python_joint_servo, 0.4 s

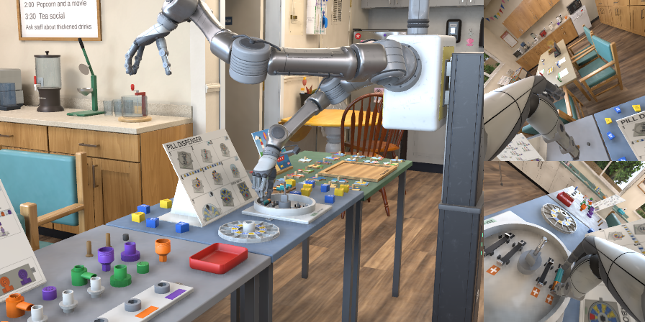R joints 66 36 -99 76 -59 25 119, 565 -11 47, 1 -1 -100, 8 100 -1, 19, tips 15 27 135, 15 77 136, 7 47 81, -11 43 71. L joints 73 59 -41 84 59 -89 43, 781 379 509, 0 0 -100, -98 -17 0, 104, tips 9 10 133, 25 -112 135, 6 -113 135, -11 -113 131. Torso joints 822. Base. Camera -314 1921 600, 44 -88 -20, -89 -45 0
right.servo_j([1.150, 0.632, -1.735, 1.323, -1.037, 0.441, 2.084])
right.gripper.move(0.019)
right.move_thumb(0.015, 0.027, 0.135)
right.move_index(0.015, 0.077, 0.136)
right.move_middle(0.007, 0.047, 0.081)
right.move_ring(-0.011, 0.043, 0.071)
left.servo_j([1.269, 1.031, -0.708, 1.473, 1.035, -1.548, 0.748])
left.gripper.move(0.104)
left.move_thumb(0.009, 0.010, 0.133)
left.move_index(0.025, -0.112, 0.135)
left.move_middle(0.006, -0.113, 0.135)
left.move_ring(-0.011, -0.113, 0.131)
torso.move(0.822)
base.move(0.000, 0.000, 0.000)

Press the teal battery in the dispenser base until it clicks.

right.servo_j([1.157, 0.637, -1.737, 1.332, -1.037, 0.441, 2.090])
right.gripper.move(0.016)
right.move_thumb(0.015, 0.027, 0.134)
right.move_index(0.016, 0.074, 0.135)
